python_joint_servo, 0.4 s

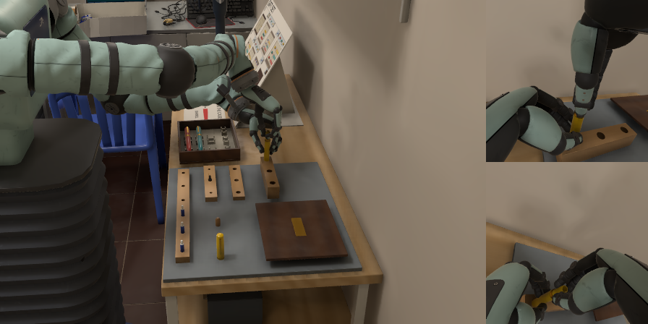R joints 88 8 -80 60 89 -115 149, 553 43 109, -1 -1 -100, 77 -63 0, 3, tips 12 31 104, 20 48 106, 5 45 104. L joints 27 14 -13 88 66 -58 48, 553 49 66, -1 -82 -57, -100 1 0, 8, tips 13 -29 104, 20 -50 106, 6 -49 106. Torso joints 285. Base. Camera 391 -1082 661, 8 87 -48, 100 -9 0
right.servo_j([1.542, 0.131, -1.397, 1.055, 1.548, -2.010, 2.607])
right.gripper.move(0.003)
right.move_thumb(0.012, 0.031, 0.104)
right.move_index(0.020, 0.048, 0.106)
right.move_middle(0.005, 0.045, 0.104)
left.servo_j([0.478, 0.243, -0.232, 1.530, 1.159, -1.013, 0.837])
left.gripper.move(0.008)
left.move_thumb(0.013, -0.029, 0.104)
left.move_index(0.020, -0.050, 0.106)
left.move_middle(0.006, -0.049, 0.106)
torso.move(0.285)
base.move(0.000, 0.000, 0.000)

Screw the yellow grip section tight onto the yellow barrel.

right.servo_j([1.450, 0.397, -1.375, 1.412, 1.212, -1.454, 1.757])
right.gripper.move(0.011)
right.move_thumb(0.013, 0.026, 0.104)
right.move_index(0.020, 0.053, 0.106)
right.move_middle(0.005, 0.051, 0.105)
left.servo_j([0.476, 0.242, -0.233, 1.526, 1.160, -1.010, 0.832])
left.gripper.move(0.015)
left.move_thumb(0.013, -0.026, 0.104)
left.move_index(0.020, -0.054, 0.106)
left.move_middle(0.006, -0.053, 0.106)
torso.move(0.286)
